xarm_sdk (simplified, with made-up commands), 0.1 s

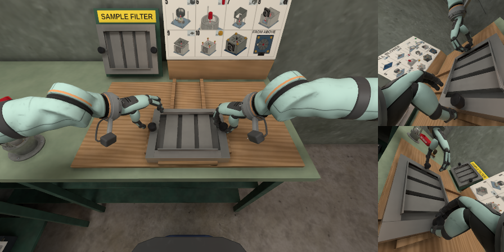R 463 -101 60, 2 1 -100, 70 71 2, 17, tips 12 24 105, 18 54 105, 4 55 105. L 487 111 78, 21 -22 -95, -66 68 -31, 56, tips 13 -5 105, 18 -74 105, 3 -74 105. Base. Head 0 40. Camera 187 0 424, 61 0 -79, 0 -100 0
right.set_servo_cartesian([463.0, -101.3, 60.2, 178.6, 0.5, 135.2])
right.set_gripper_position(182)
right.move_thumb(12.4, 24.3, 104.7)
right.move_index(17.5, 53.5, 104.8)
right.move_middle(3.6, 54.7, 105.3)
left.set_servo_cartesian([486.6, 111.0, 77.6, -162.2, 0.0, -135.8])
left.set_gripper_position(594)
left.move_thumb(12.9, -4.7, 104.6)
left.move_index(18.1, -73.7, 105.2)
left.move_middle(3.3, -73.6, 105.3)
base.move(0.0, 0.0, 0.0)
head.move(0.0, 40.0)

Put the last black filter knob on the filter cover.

right.set_servo_cartesian([463.2, -101.0, 60.1, 178.6, 0.5, 135.2])
right.set_gripper_position(216)
right.move_thumb(12.3, 21.8, 104.6)
right.move_index(17.8, 55.5, 104.7)
right.move_middle(3.4, 56.7, 105.1)
left.set_servo_cartesian([486.6, 111.0, 77.8, -162.2, 0.0, -135.8])
left.set_gripper_position(595)
left.move_thumb(13.0, -5.5, 104.5)
left.move_index(18.3, -73.1, 105.2)
left.move_middle(3.3, -73.5, 105.4)
base.move(-0.1, -0.1, 0.0)
